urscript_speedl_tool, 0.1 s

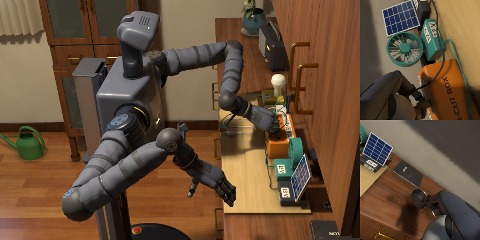R 45 1001 1083, 0 100 0, 99 0 -16, 96, tips 15 -12 123, 21 106 124, 4 106 125, -13 107 122, -28 104 102. L 315 1131 1590, 68 56 47, -55 -4 83, 1, tips 11 -36 124, 15 -58 127, 7 -46 63, -10 -43 56, -22 -41 51. Base. Camera 2130, -2 56 83, 100 4 0

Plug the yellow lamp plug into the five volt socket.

speedl(in_tool([0.000, 0.000, 0.000, 0.00, 0.00, 0.00]), a=5) # right
rq_move(0) # right
set_thumb([0.000, 0.000, 0.000]) # right
set_index([0.000, 0.000, 0.000]) # right
set_middle([0.000, 0.000, 0.000]) # right
set_ring([0.000, 0.000, 0.000]) # right
set_little([0.000, 0.000, 0.000]) # right
speedl(in_tool([-0.024, -0.011, -0.017, 0.00, 0.00, 0.00]), a=5) # left
rq_move(255) # left
set_thumb([-0.001, 0.033, 0.019]) # left
set_index([-0.002, -0.034, 0.019]) # left
set_middle([0.000, 0.000, 0.000]) # left
set_ring([0.000, 0.000, 0.000]) # left
set_little([0.000, 0.000, 0.000]) # left
set_base([0.000, 0.000, 0.00])
